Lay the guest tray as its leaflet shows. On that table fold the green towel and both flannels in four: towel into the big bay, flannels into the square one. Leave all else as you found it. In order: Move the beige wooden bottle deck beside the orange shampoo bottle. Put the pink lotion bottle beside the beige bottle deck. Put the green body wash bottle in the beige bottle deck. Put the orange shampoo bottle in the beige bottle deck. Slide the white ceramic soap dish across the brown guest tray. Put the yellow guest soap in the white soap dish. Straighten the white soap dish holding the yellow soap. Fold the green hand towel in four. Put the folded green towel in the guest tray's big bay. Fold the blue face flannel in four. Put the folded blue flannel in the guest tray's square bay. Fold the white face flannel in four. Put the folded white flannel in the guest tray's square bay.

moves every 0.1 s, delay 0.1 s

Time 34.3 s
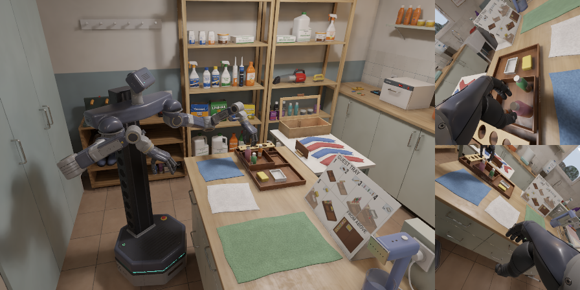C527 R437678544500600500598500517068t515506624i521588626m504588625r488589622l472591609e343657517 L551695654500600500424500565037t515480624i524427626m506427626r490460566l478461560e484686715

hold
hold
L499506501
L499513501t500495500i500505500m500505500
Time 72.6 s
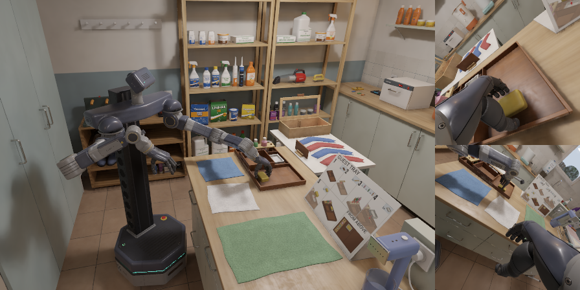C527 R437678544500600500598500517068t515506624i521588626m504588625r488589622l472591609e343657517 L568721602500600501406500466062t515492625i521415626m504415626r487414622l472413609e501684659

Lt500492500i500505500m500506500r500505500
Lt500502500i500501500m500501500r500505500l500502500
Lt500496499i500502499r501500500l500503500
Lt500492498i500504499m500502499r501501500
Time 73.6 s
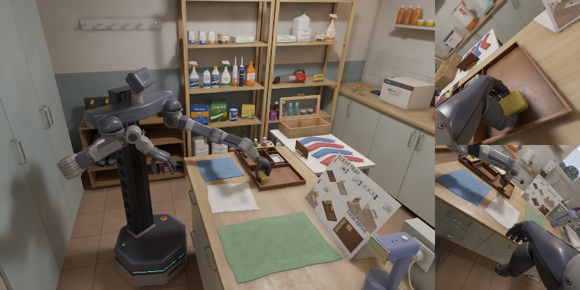C527 R437678544500600500598500517068t515506624i521588626m504588625r488589622l472591609e343657517 L568721602500600501406500466044t515484624i521425626m504425625r488424622l473429609e501684659

hold
hold
L499484501e504489499
L500469502
L504462508
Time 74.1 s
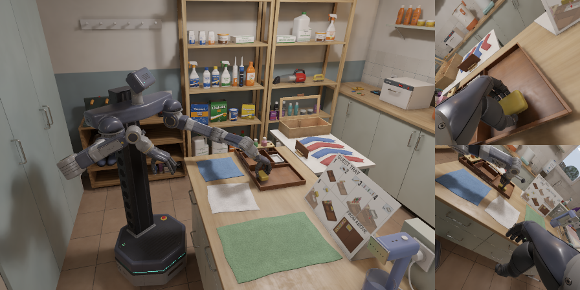C527 R437678544500600500598500517068t515506624i521588626m504588625r488589622l472591609e343657517 L568716602500600501406500466043t515484624i521425625m504425625r488424622l473429609e501683659

L508465517500501500500
L515478530500502500500
L521493540500502500500
L523500544500502500500e501499527
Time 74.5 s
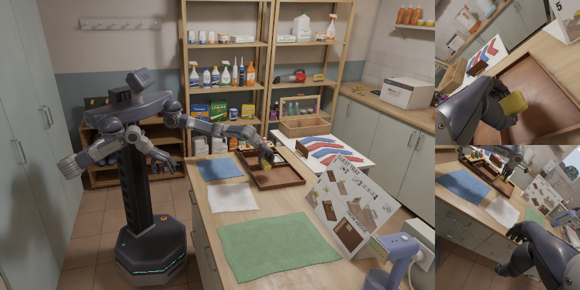C527 R437678544500600500598500517068t515506624i521588626m504588625r488589622l472591609e343657517 L573705612500600501405500467043t515484624i521425625m504425625r488424622l473429609e504677664

L523500544500502500500
L523499544500502500500
L522499543499502500500
L522498543500502499500
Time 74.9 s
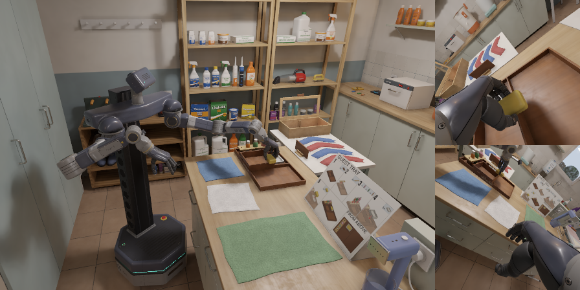C527 R437678544500600500598500517068t515506624i521588626m504588625r488589622l472591609e343657517 L584705631499600501404500471043t515484624i521425625m504425625r488424622l473429609e504677675

L523498544500502499500
L523499544500502500500e499491514
L521502541500502500500
L514512529
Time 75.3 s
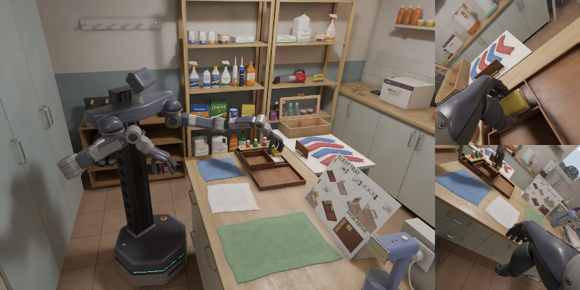C527 R437678544500600500598500517068t515506624i521588626m504588625r488589622l472591609e343657517 L595705651499600501404500474043t515484624i521425625m504425625r488424622l473429609e503675682

L506521514500501499500
L501516505
hold
hold
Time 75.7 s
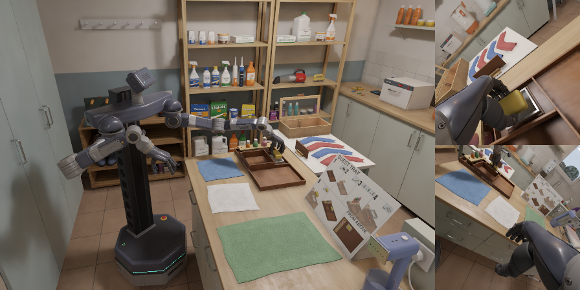C527 R437678544500600500598500517068t515506624i521588626m504588625r488589622l472591609e343657517 L598712657500600501403500475043t515484624i521425625m504425625r488424622l473429609e502677684

hold
hold
L499499500
L499500500
L499505502500501500500
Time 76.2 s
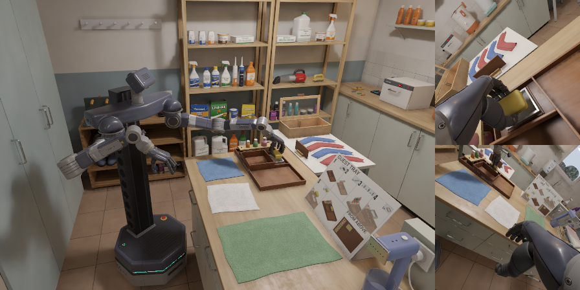C527 R437678544500600500598500517068t515506624i521588626m504588625r488589622l472591609e343657517 L598712657500600501403500475043t515484624i521425625m504425625r488424622l473429609e502677684

L499510504
L499512504
L499511502t500491499i500505499m500503499
L499506501t500497500i500502500m500501500
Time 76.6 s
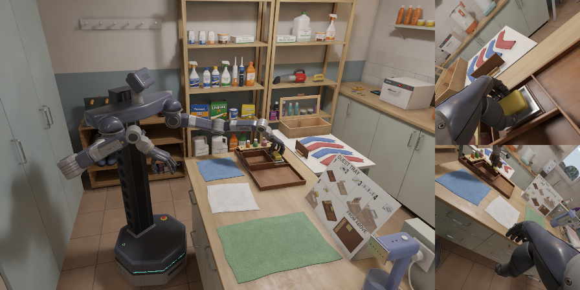C527 R437678544500600500598500517068t515506624i521588626m504588625r488589622l472591609e343657517 L598716658500600501403500476043t515484624i521425625m504425625r488424622l473429609e502679685

L498501500t500501500i500499500m500499500r500499500l500499500
L498500500t500502500i500498500m500498500r500497500l500497500
Lt500503500i500496500m500496500r500496500l500496500
Lt500504500i500495500m500495500r500495500l500495500
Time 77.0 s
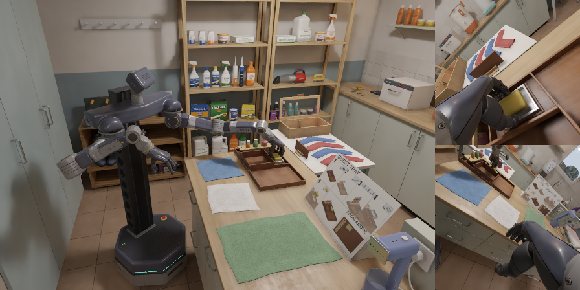C527 R437678544500600500598500517068t515506624i521588626m504588625r488589622l472591609e343657517 L598718658500600501403500476046t515486624i521424625m504424625r488423622l473428609e501680685

Lt500504500i500493500m500493500r500495500l500489500
Lt500502500m500493500
Li500498500m500494500
Lt500499500m500499500l500498500
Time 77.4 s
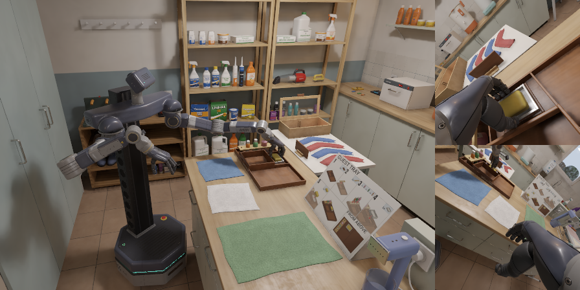C527 R437678544500600500598500517068t515506624i521588626m504588625r488589622l472591609e343657517 L598718658500600501403500476057t515490624i521417625m504417625r488418622l473417609e502680685

Lm500502500
hold
hold
hold
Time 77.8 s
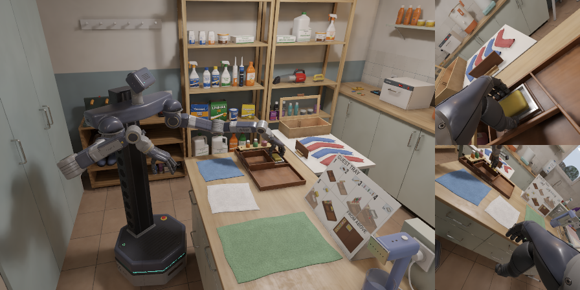C527 R437678544500600500598500517068t515506624i521588626m504588625r488589622l472591609e343657517 L598718658500600501403500476056t515489624i521417625m504417625r488417622l473415609e502680685

R499498500 L499497500
R499492500e501493500 L499492500e501491499
R499485501e501485500 L498485500e501483499
R498479501e501479500 L498478501e500478499
R498474501e502477500 L498473501e501476498
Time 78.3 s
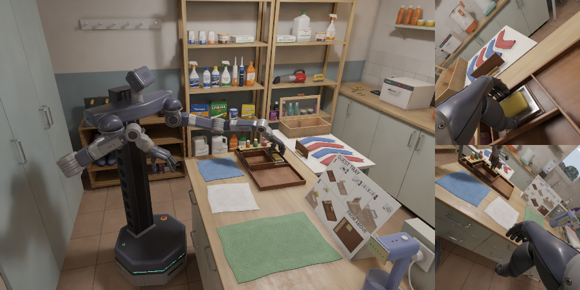C527 R437674544500600500598500517068t515506624i521588626m504588625r488589622l472591609e343653517 L598715658500600501403500476056t515489624i521417625m504417625r488417622l473415609e502676685

R498472500e503476499 L499471500e502475498
R499478500e502479500 L499477500e501478498
R499480500e501480500 L499480500e501479497
R499479500e501479500 L499479500e501478498
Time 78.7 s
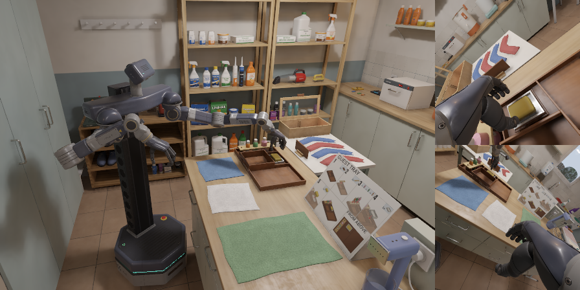C527 R437664544500600500598500517068t515506624i521588626m504588625r488589622l472591609e343643517 L598704658500600501403500476056t515489624i521417625m504417625r488417622l473415609e502666685

R499480500e501480500 L499479500e501479498
R498480500e501481500 L498480501e500481498
R498480500e501481500 L498480500e500480498
R499484500e500482500 L499483500e500480498
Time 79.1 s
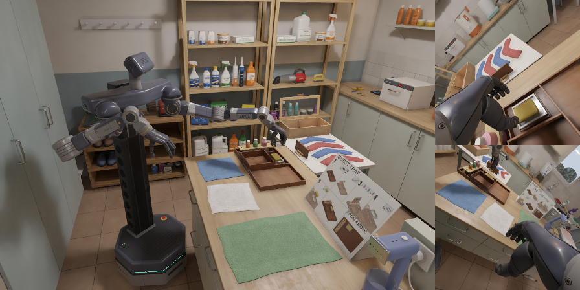C527 R437654544500600500598500517068t515506624i521588626m504588625r488589622l472591609e343634517 L598695658500600501403500476056t515489624i521417625m504417625r488417622l473415609e502657685

R499492500e500489500 L499490500e500487498
hold
hold
hold
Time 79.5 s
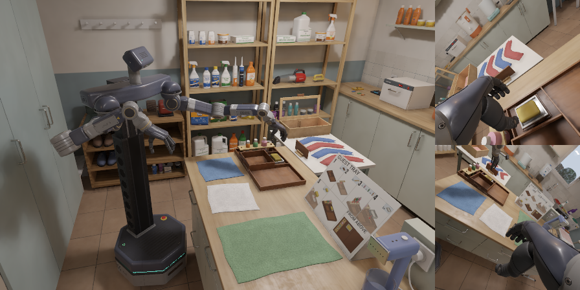C527 R437650544500600500598500517068t515506624i521588626m504588625r488589622l472591609e343629517 L598690658500600501403500476056t515489624i521417625m504417625r488417622l473415609e502652685

hold
hold
R506507511500493500500 L494500496500508500500t500501500l500499500
R514515522500485500500 L489502491500515500500i500499500m500499500r500499500
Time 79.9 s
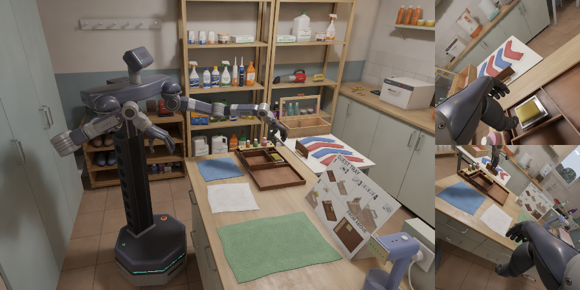C527 R437651544500600500598500519068t515506624i521588626m504588625r488589622l472591609e343629517 L598690658500600501403500477056t515489624i521417625m504417625r488417622l473415609e502652685

R518518525500482500500 L488504489500517500500
R518518525500482499500e528510496 L489503489499517500500t500501500r500499500l500499500
R517518525500483499500 L489503490499517500500r500499500
R517518525501483499500 L488502489499517499500t500501500i500499500m500499500r500499500
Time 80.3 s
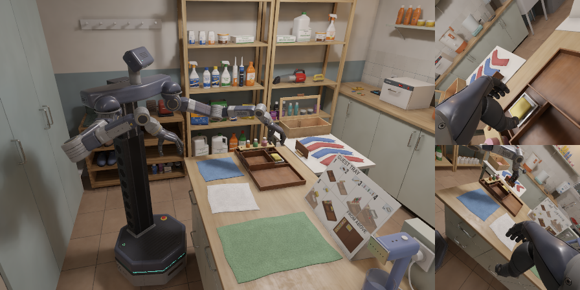C527 R446659555500600500590500544068t515506624i521588626m504588625r488589622l472591609e354634514 L594692653500600500400500503058t515490624i521417625m504417625r488416622l472414609e499657689

R517518524501483500500 L488502489500517500500r500499500
R517518524500483500500 L488502489500517500500t500501500i500499500m500499500r500499500l500499500
R517518524500483499500e531509503 L488503489499517500500t500501500m500499500
R517518524500483499500 L489503489499517500500t500502500i500499500m500499500r500499500
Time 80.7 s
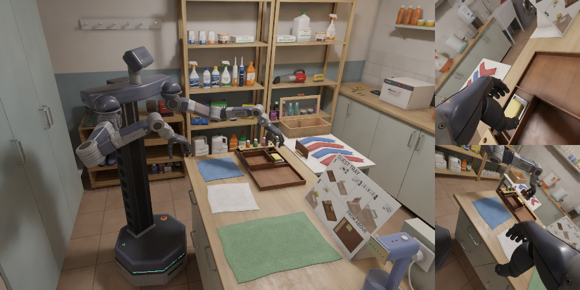C527 R454668566500600501575500567068t515506624i521588626m504588625r488589622l472591609e368640514 L589694648501600500404501530059t515490624i521416625m504416625r487415622l472413609e496660692

R516517524500483499500 L488502489500517500500r500499500
R516517524500483499500 L488502489500518500500i500499500m500499500r500499500l500499500
R516518524501483500500 L488502489499518500500r500499500e499500500
R517518524501483500500 L488502488499517500500t500501500i500499500m500499500r500499500
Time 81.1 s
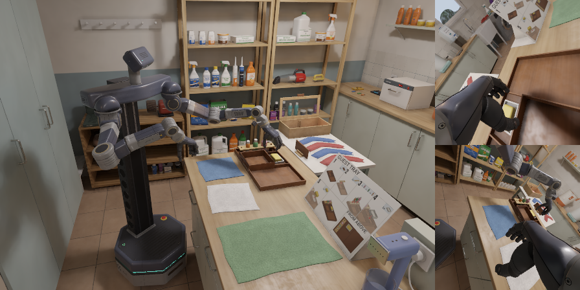C527 R462676577500600501554499584068t515506624i521588626m504588625r488589622l472591609e382644517 L584695643501600499416501554062t515492624i521415625m504415625r487414622l472412609e495663693

R517518524500483499500 L488503489500517499500m500499500r500499500
R516518524500483499500e532507516 L488503488500517499500t500501500i500499500m500499500r500499500
R516518524500483499500e533503518 L488502488499517500500i500499500m500499500r500499500
R517517524500483499500 L488502489499517500500t500501500i500499500m500499500r500499500l501500500
